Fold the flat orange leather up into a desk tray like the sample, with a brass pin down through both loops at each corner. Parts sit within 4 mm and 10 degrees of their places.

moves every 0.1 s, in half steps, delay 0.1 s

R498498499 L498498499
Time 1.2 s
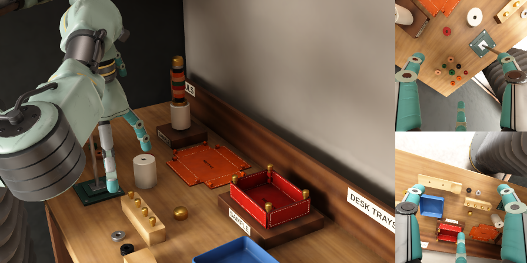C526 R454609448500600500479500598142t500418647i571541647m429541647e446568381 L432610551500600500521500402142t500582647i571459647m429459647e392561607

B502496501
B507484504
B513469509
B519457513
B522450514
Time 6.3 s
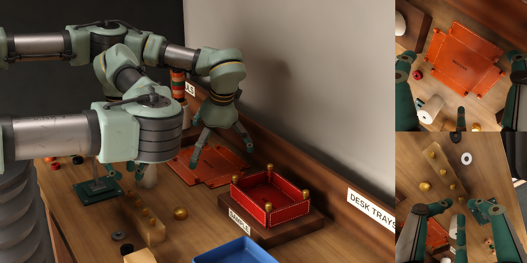C526 R454645500500600500417500556030t500475647i518511647m481511647e474588433 L502656545486596526599515497142t500593640i580454640m419453640e442586544

R500510497t500505500i499499500m501499500
Rt500504500i497498499m503498499
Rt500506498i494496497m506496497
Rt500502501i502501501m498501501 L496496499
Rt500501501
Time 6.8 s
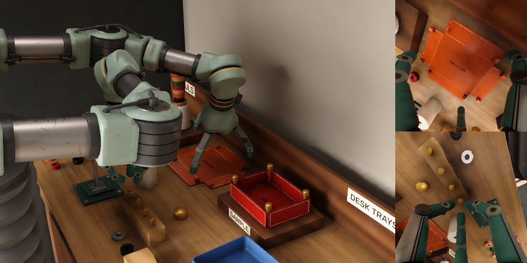C526 R454647500500600500417500555018t500480646i513508645m487508645e474589433 L502657544487596526599515497142t500593640i580454640m419453640e442587543

hold
hold
R498494496 L495494496
R497494495 L494492495
hold
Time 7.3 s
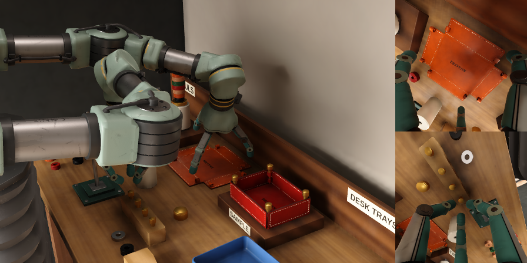C526 R454647500500600500417500555024t500479647i517510647m483510647e474589433 L502657544487596526599515497142t500593640i580454640m419453640e442587544

hold
hold
R498496499 L494506498
L493516497
R500494500 L491524495
L493526497
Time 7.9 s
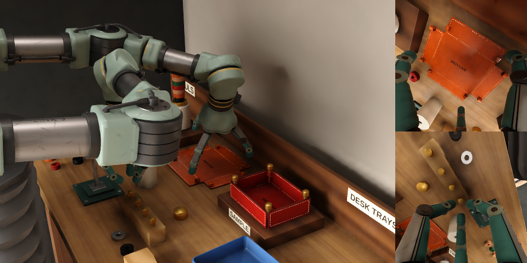C526 R454646500500600500417500555024t500479647i517510647m483510647e474589433 L501659544487596526599515496142t500593640i580454640m419453640e441588544

L494524498e501528486
R497496500 L497520498t500493504i498501502m504502503
Lt500486507i491505507m511506507
L499500494t500487506
Lt500502499i495503503m505503503
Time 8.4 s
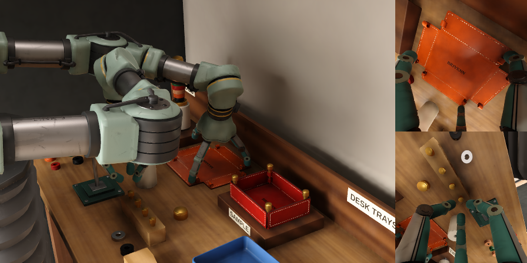C526 R454646500500600500417500555024t500479647i517510647m483510647e474588433 L501664544487596526599515496142t500586644i575457645m424455643e441592543

L499494494t500500499i497502500m504505502
R500498500 L499494494t500495501i493504502m509508504
L499492494t500489504i489506503m512509505
L498490496
L497492498t500483507i486508505m515512507
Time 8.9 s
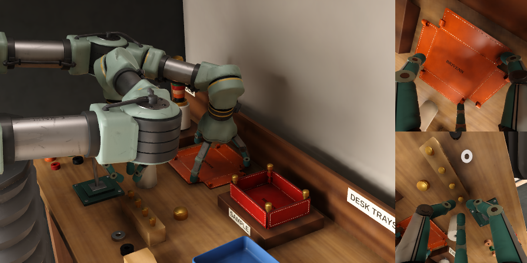C526 R455646500500600500417500555024t500479647i517510647m483510647e473588433 L502662543487596526599515496142t500584645i564463648m429457645e441591542

L497492498m514513506
L496494499t500485505i491505503
L496496499t500486503i495503501m512513504
Lt501493501i504498498m504508501
L494500501i507496498m502507501
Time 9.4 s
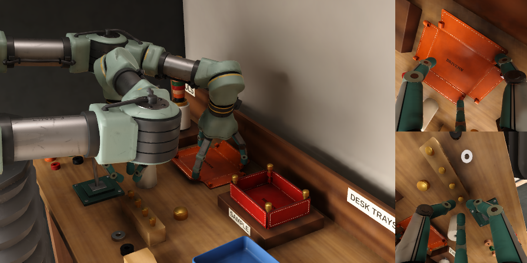C526 R454646500500600500417500555024t500479647i517510647m483510647e473588433 L502660542487596525599514496127t500576648i553469652m435460648e442590543

L494500501
L496498499
L497496498
hold
L495494496t501493501i498501499m505507501
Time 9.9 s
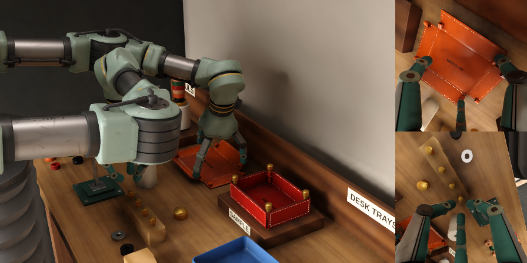C526 R455646500500600500417500555024t500479647i517510647m483510647e473588433 L502660542487596526599514496132t500576648i560465650m433461647e442590542

L495494496t501493501
L498494496m505506501
L498496496t501494501i498501500m505505501
L498496496i498501500
L498496496t500496500m508503501
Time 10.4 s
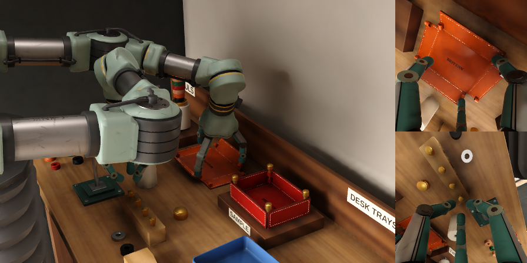C526 R455646500500600500417500555024t500479647i517510647m483510647e473588433 L502659542487596526599515496123t500571648i557467649m438465648e442589542

L498496496t500495500i497502500m508504501
L498496496t500494500i496503500m509504501
L497496495t500493500i494504500m509506501
L497498495t500492500i493504500m511507501
L498498496t500491500i492504499m512508500
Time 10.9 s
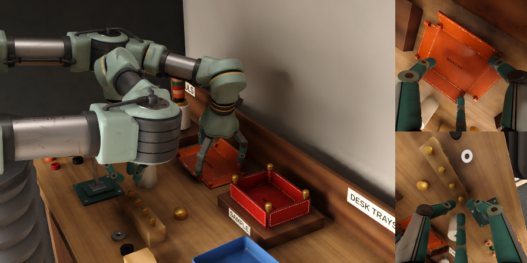C526 R455646500500600500417500555024t500479647i517510647m483510647e473588433 L502659541487596526599515497111t500565648i552470649m444467648e442589542

Lt500492500i493504499m512508500
L498500499t500489499i491505498m514509499
Lt500489500i492504499m511508499
Lt500491500
Lt500496500i499501500m506505499
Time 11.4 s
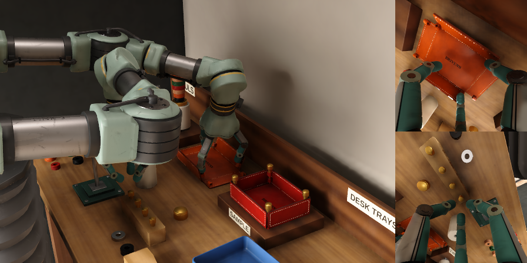C526 R455646500500600500417500555024t500479647i517510647m483510647e473588433 L503659541487596526599514496086t500554647i540477647m455473648e442589541

Lt500502500i505498500m499500500
Lt500505499i510495499m491495499
hold
Lm494497499
hold
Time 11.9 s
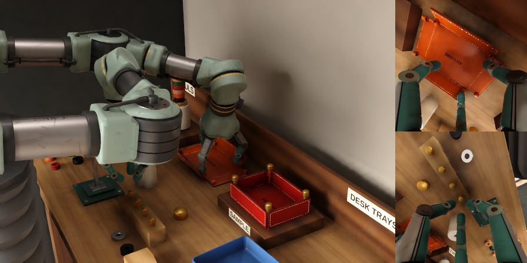C526 R455646500500600500417500555024t500479647i517510647m483510647e473588433 L503659541487596526599515497094t500556647i547473647m452472647e442589541

Li501499500
Lt500499500i499500500m501500500
R500506497 L497492495
R500516497 L499486492
R500530497 L504484483
R498538499 L510486475498500499500t500504500i503498500m497498500
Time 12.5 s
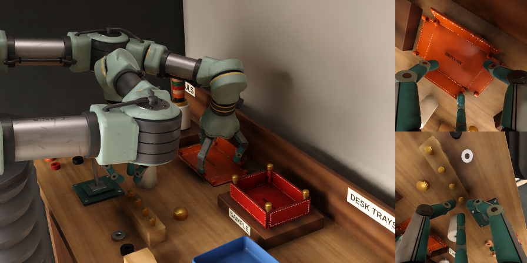C526 R455648500500600499417500555024t500479647i517510647m483510647e473590433 L503658540487596526599515496095t500555646i548472646m452472647e443588540

R498538499 L513494474495498496500t500512500i511494500m490494500
R497534498t500504500i497498500m503498500 L512502482488498493500t500517500i516491500m485491500
R497526498t500505500i495497500m505497500 L507510491483498492500t500514500m487493500
R498520499t500505500 L505514497480500489500t500509500
R498512499t500505500i495497500m505497500 L506516499480500489500
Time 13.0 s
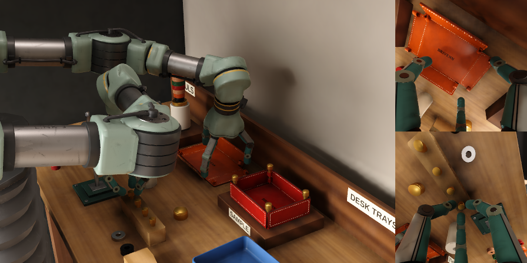C526 R455656500500600500417500555017t500483647i514508647m486508647e472595433 L506659536490598519599511497128t500572647i562464647m437464647e443590540

Rt500505500i495497500m505497500 L504516501480500489500t500501500
Rt500505500i495497500m505497500 L503520500483498492500
Rt500502499i496498498m504498498 L503524500488498493500
Rt500506496i491495494m509495494 L501526498
Rt500510494i486492491m514492491 L498524499497500498500t500496500i497502500m503501500
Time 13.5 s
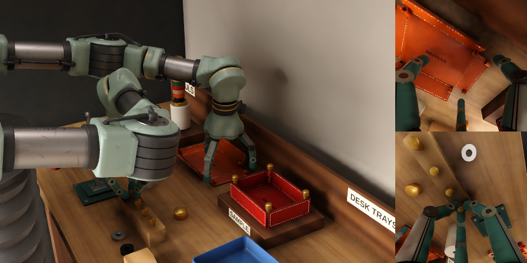C526 R455657500500600500417500555010t500486647i511506648m489506648e472595433 L508664536496600507600504496132t500574647i564463646m436463647e440594543

Rt500511494i486492491m514492491 L497514498t500487500i490506500m510506500
L497504498498500499500i489506500
Lt500491500i490506500m510506500
L496498499498500499500t500506500i489506500m499500500
R498488499 Lt500505500i499501500m501502500
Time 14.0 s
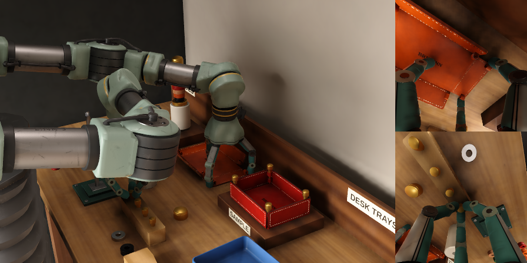C526 R455657500500600500417500555009t500487646i511506647m490506647e472595433 L508667536497600505600503496112t500565646i552470646m443466646e440596543

R498478499 Lt500499501i496502500m506505501
R498466499 L497498498498500499500t500488501i490506500m516510501
R498458499 Lt500485501i484509499m520512500
R498454499 L496496499495500496500
R498456499 L494494501489500494500t500485500m519515499
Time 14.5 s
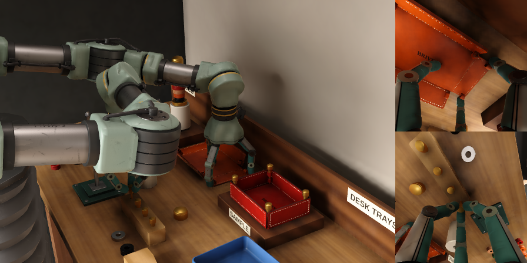C526 R455652500500600500417500555009t500487646i511506647m490506647e473591433 L508667537498600504600502496101t500566647i540477646m447466646e440596544

R498464496e503488500 L493492502483500492500t500485500i498501500m516517499
R498472499e502494497 L493492505480500489500t500486500m514519499
Re501498498 L493490505479502488500i501499501m513520500
L492490507478502490500m512521500
L491492508478500490500m512522500
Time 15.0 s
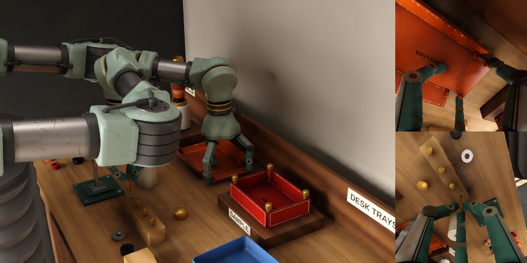C526 R455646500500600500417500555009t500487646i511506647m490506647e473589433 L508666537505600492600495496096t500565646i535480646m449465646e434598552

L491492508478500490500
L491492508479500488500i505496501
R498496496 L490494510480500489500
L490494512482500491500
L490494512485500493500
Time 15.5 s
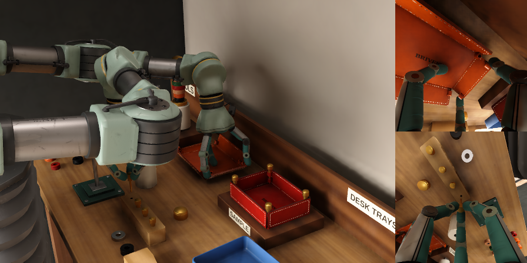C526 R455646500500600500417500555009t500487646i511506647m490506647e474589433 L506664539512597477599487497094t500565646i532481645m447466646e428601559

L491494508489500494500t499486501i508494502m513521499
hold
hold
Lt499486501i510494502
Lt499486501
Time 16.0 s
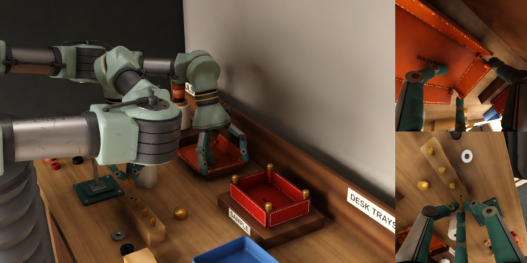C526 R455646500500600500417500555009t500487646i511506647m490506647e474589433 L505664541515595472599484498094t500565646i532481645m448466646e426602562

Lt499489501i508495502m513515500
L500496497503500502500t500496501i503498501m504506501
L500494497511500506500t500501500i501500500m499500500
L500490497518500509500t500502500i502499500m498500500
L499488494522500510500t500503500i503498500m497499500
L498486493526500513500t500504500i504498500m496499500
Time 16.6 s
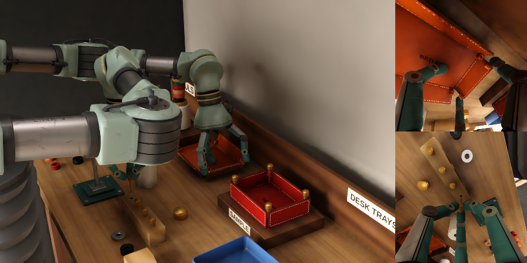C526 R455646500500600500417500555009t500487646i511506647m490506647e474589433 L506663541510598480599489497099t500568646i533481645m446464646e429599559

L499484494527500514500t500508499i517490501m489496500
L498480496521500512500t500513499i529483501m483493499
L498476496515500507500t500516497i535480500m479491494
R498498499 L496468499511496506500t500520493i533481494m478489488
L494464501509490505500t500520488i528484487m476487483
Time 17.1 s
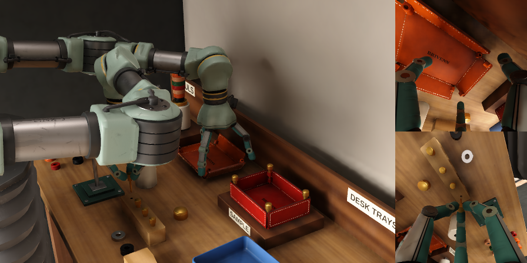C526 R455646500500600500417500555009t500487646i511506647m490506647e474589433 L505660541503600495600497496142t500587643i569460646m423455642e434594555

L489472507507476503500i519489488m483491488
L486486512505464504500t500507494m492496494
L481498518503452502500t500503498m501501501
L478502518502448501500m504503503e486518512
L478504521500444500500
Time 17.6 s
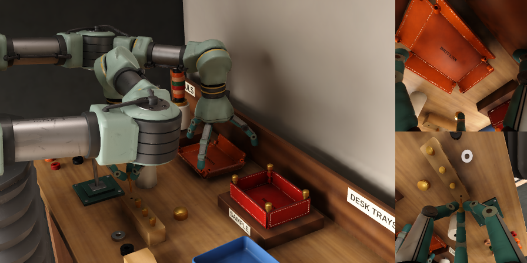C526 R455646500500600500417500555009t500487646i511506647m490506647e473589433 L502657544501600499596499527142t500600635i588449634m410448633e433592557

L478506524500440500500t500502498
L480504522500442500500t500502498
L479506519503446500500
L482510516503454500500t500502498
L486518512502464501500t500501500
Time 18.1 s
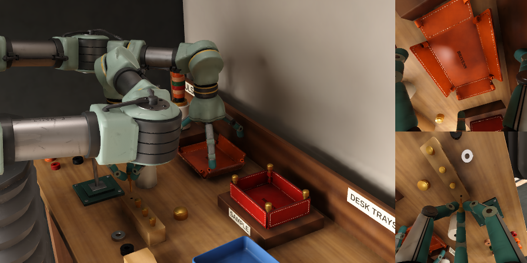C526 R455646501500600500417500555009t500487646i511506647m490506647e473589433 L499659549502600500580499560142t500602633i588449634m411449634e428596561

L489526507500476500500t500500501
L493530502t500499501
L496530499
Rt500510495i487491491 L498524499t500498501i499501500m502501501
L500512503500494500500t500496503i498501501m503502502
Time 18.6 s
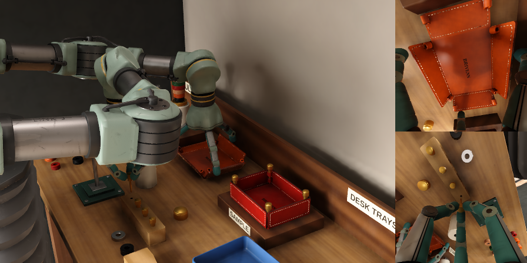C526 R455646500500600500417500555009t500487646i511506646m490506646e474589433 L498666550502600500573499568142t500601634i587449634m412450634e427600561

L498502509500488500500t500497502i499501500m502501501
L497494510498488499500t500499501i498501501m502501501
L497490510496492499500t500494503i490506506m510506506
L497486507496498499500t500486506i480511510m521512511
L497484507496500499500t500479509i471517512m530517513
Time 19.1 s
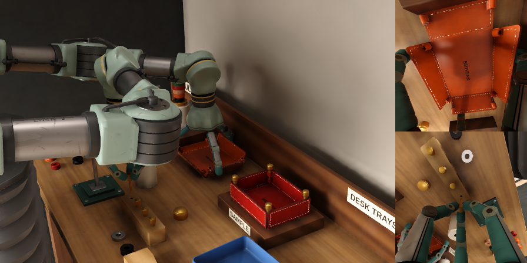C526 R455646500500600500417500555009t500487646i511505646m490506646e473589433 L498665552502600498569500572142t500591639i576456641m422455640e427600562

L495486506
L495490506498500496500t500474510i472517509m527516510
L495490506499500494500t500484507i488509506m516510507
L495490506498502493500t500490505i499502503m510508506
L493494505498506493500t500497502i506499501m506507504
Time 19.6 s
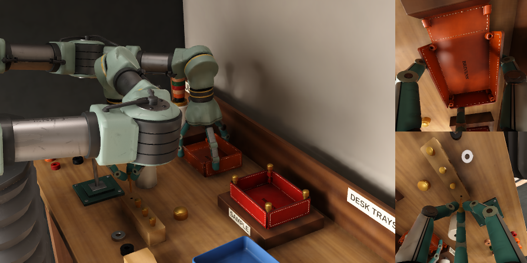C526 R455646500500600500417500555009t500487646i511505646m490506646e473589433 L498663553505600496570499572134t500577648i559465649m432460647e425600564

L492498501499510492500t499499501i508498499m504506503
L491500498499514492500t499500500i509498498m502504502
L491500498499516492500t499497501i505500499m506504503
L495498496499514494500t499490503i492506502m517508505
L498498496499510494500t499482504i477514504m530515506
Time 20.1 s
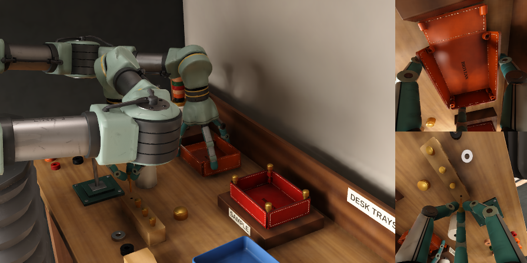C526 R455646500500600500417500555009t500487646i511505646m490506646e473589433 L497663553510599495575496566141t500577648i567461648m428461646e421601567

L501498493t499479504i471518504m536517506
L502500494500502497500t499481503m535517505
L502500494t499482503i476516503m533517505
L500502497t499482503
L500502497t499482503m531519505
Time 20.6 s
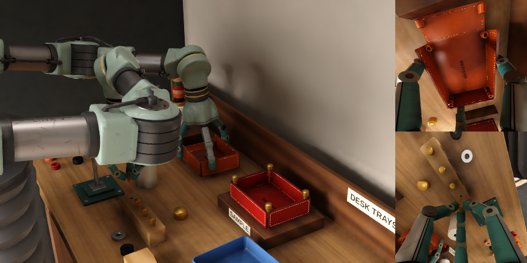C526 R455646500500600500417500555009t500487646i511505646m490506646e473589433 L498663552510599494576496565131t500573649i561464649m434461647e422601567

Lt499482503
hold
hold
R506496499500494500500 L498490499
R513494500500484500500 L498478499500504497500
R526490503502472501500i487492492m513492492 L498462496500506497500
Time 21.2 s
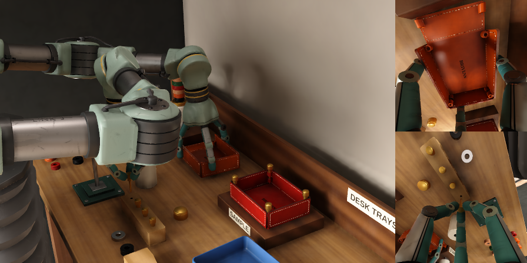C526 R456645501500600499415500552009t500487646i511505646m490506646e474588433 L498662552511599495576496565130t500573649i559464650m435460648e422601567

R533486503502462501500 L496450492500510497500t499481503i479516503m529521505
R545482505500452503500 L494452485498518499500
R553480507500442503500 L492462478500528500500
R561480508500434503500 L489478468500538500500t499480503i481514502m526522504
R565482508502428501500 L488486460500548500500t499479503
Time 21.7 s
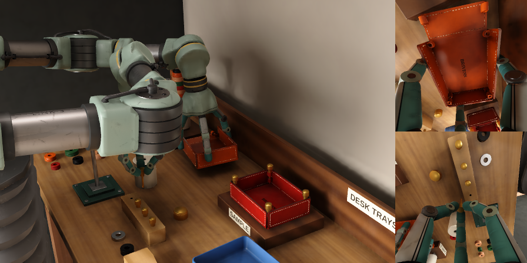C526 R464643502498600499403498523009t500487646i511506646m490506646e475581433 L497655550511599493583495556128t500574648i559465650m438460649e421596569

R567486510502426501500 L485492452500558500500t499479503m524523503
R567488510502426504500 L484494446500568500500t499479504e513500487
R567488510502428504500 L482494442500572500500t499479504m523524504
R565490508503428502500 L485496442500572500500t499478504
R562492509503430502500 L486496448500566500500t499478504i482513503
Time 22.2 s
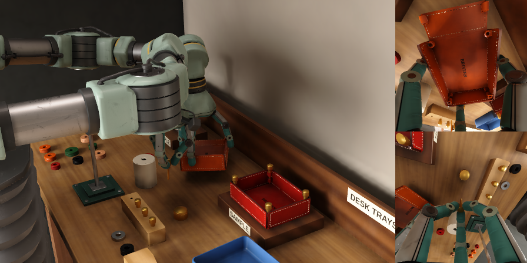C526 R479641505496600499405495469009t500487646i511506646m490506646e473575436 L494654539506599489599495512128t500575648i558466650m437461649e423595567

R556496507503436502500 L486498453500558500500t499477504m523524504
R542510505502452501500 L487506462500548500500
R526524503502468501500 L491514470500536500500t499477504i483513502m523525503
R511530499500482500500 L495526478500526500500t499476504i484513502
R504526498 L497534485500516500500t499476504m523525503
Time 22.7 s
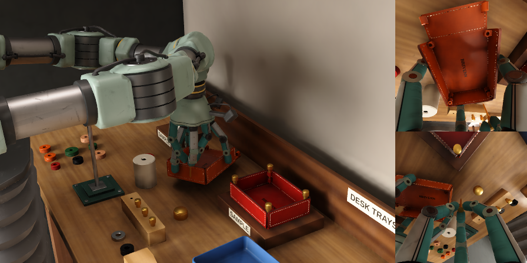C526 R489643507494600498423494436009t500487646i511506646m490505646e471576441 L492656531501599487596495474128t500575648i558465651m437462649e426595565

R500516497501498498500 L498538490t499477504i485513502
L497536495t499477504m522525503
L497524498t499477504
Lt499477504
Lt499478504i486513502
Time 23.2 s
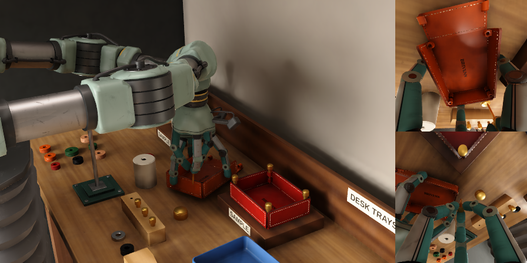C526 R490646506495600498425495434009t500487646i511506646m490506646e471577441 L492662529501599488595495469128t500575648i558465651m436463649e426598563

L497506500497500500500t498478504i487514502
Lt498477504m522525503
Lt498477504m521524503
R506498502 L496504502497500500500t498477504i488514502
R515498507 Lt498477504
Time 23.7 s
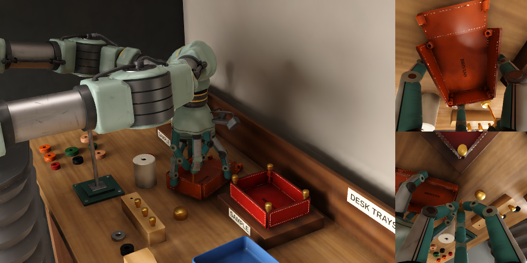C526 R490646507495600498425495434009t500487646i511506646m490506646e471577441 L492663529501599488595495468128t500575648i558465651m436463649e426598563

R523500513 Lt498477504m521524503
R523502516 Lt498478504i489515502
R517506511 Lt498477504
R509510505501500498500 Lt498477504i490515502
R501510498 L499504502t498477504
